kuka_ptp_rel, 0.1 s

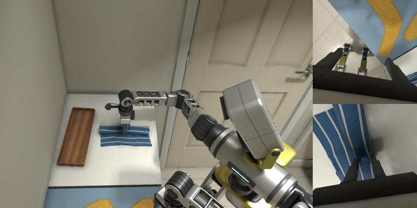R joints -54 49 68 104 -110 102 13, 159 -594 24, 0 1 -100, -61 -79 -1, 33. L joints 111 3 -85 79 -70 100 -101, 400 -54 252, 0 0 -100, 0 -100 0, 110. Torso joints 340. Base. Camera 771 169 1170, -52 -49 -70, -74 66 9

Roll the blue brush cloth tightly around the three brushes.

R: PTP_REL {A1 0.02, A2 -0.15, A3 0.01, A4 -1.02, A5 -0.39, A6 -0.31, A7 -1.15}
R: GRIP(0.2)
L: PTP_REL {A1 -0.07, A2 -0.01, A3 -0.05, A4 0.04, A5 -0.05, A6 -0.07, A7 0.02}
